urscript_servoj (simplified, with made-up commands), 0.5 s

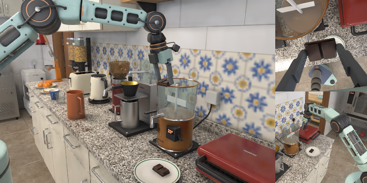R joints 54 44 -21 56 18 68 -27, 361 -659 1247, 13 -21 -97, -71 -70 6, 58. Torso joints 254. Camera -482 -681 1426, 96 15 -25, 16 -99 0
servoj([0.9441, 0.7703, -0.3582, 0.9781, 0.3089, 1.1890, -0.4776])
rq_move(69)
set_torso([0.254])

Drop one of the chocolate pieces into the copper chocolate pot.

servoj([0.9133, 0.9844, -0.3462, 0.5982, 0.3181, 1.2717, -0.3232])
rq_move(83)
